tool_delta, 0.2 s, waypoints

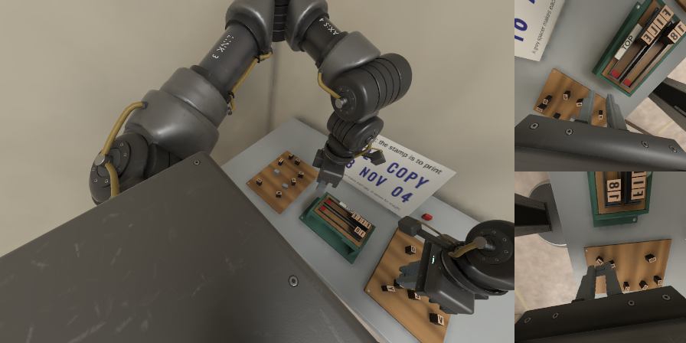R 321 432 36, 0 100 -1, 62 0 78, 17. L 188 424 267, 1 100 0, -42 0 -91, 21. Base. Camera 549, 0 81 59, 100 0 0

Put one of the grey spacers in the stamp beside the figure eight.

R551517482500500505483 L437474518500499450500 B500500500
